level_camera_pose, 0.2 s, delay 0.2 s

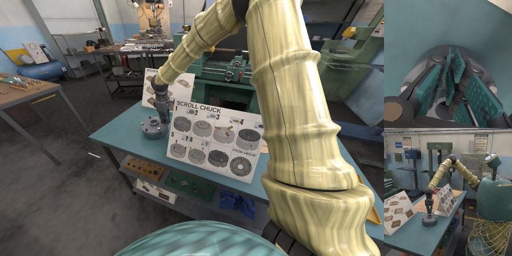R -162 469 628, -1 100 1, -22 1 -98, 7. Base. Head -20 40. Camera 555, 0 64 77, 100 0 0
R460617407499600501478501402007 B500500500 E500500

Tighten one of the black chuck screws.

R460618407499600500515501401019
